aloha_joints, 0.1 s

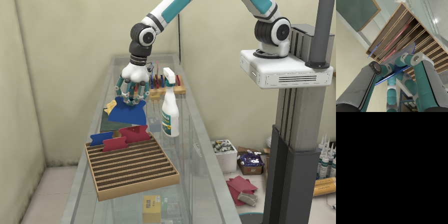R joints -24 37 90 -8 40 -64, 660 239 218, 23 1 -97, -4 100 0, 0, tips 0 -7 145, 23 -8 145, 6 7 143, -6 7 143, -25 -8 144. Torso joints 966. Base. Camera 590 1444 696, -5 -92 -40, -100 7 -2
[-0.410, 0.642, 1.576, -0.132, 0.706, -1.109, 0.00, 0.000, -0.007, 0.145, 0.023, -0.008, 0.145, 0.006, 0.007, 0.143, -0.006, 0.007, 0.143, -0.025, -0.008, 0.144, 0.966, 0.000, 0.000, 0.000]

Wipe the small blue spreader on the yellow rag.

[-0.336, 0.551, 1.714, -0.283, 0.517, -0.849, 0.00, 0.000, 0.007, 0.136, 0.024, -0.003, 0.144, -0.003, -0.003, 0.134, 0.003, -0.003, 0.134, -0.027, -0.004, 0.144, 0.966, 0.000, 0.000, 0.000]
